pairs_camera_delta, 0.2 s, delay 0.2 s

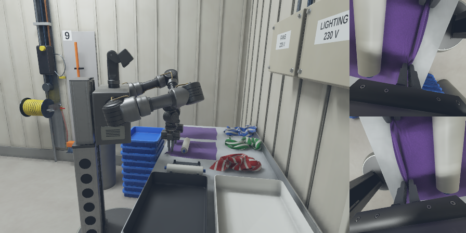R -25 204 1379, -1 97 25, 99 5 -14, 8. L -1 170 1512, -1 97 25, -99 -5 14, 5. Base. Camera 558, 1 -97 -25

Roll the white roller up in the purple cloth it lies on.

R: position x=+1 y=+3 z=+1 rotation rx=+0.1 ry=+0.0 rz=+0.1 grip=-3 | L: position x=+0 y=+2 z=+1 rotation rx=+0.0 ry=+0.0 rz=+0.1 grip=-3 | base forward=+0 left=+0 turn_left=+0.0
